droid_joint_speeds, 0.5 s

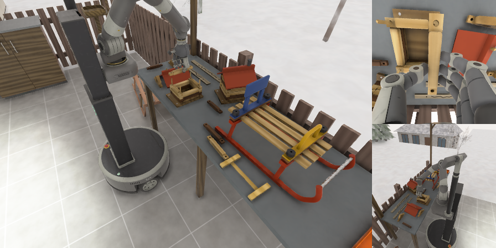R joints 75 38 68 128 -62 54 -78, 454 -109 192, 1 4 -100, 1 100 4, 17, tips 0 -22 175, 30 18 178, 0 18 178, -30 19 178. Torso joints 791. Base. Camera -172 -1186 867, 37 62 -69, 85 -53 -2

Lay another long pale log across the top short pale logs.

[-0.19, 0.15, -0.24, 0.01, -0.19, -0.15, 0.19, 0.98, 0.000, 0.000, 0.000, 0.000, 0.000, 0.000, 0.000, -0.004, -0.001, 0.000, 0.000, 0.000, 0.000, 0.000, 0.000, 0.000]
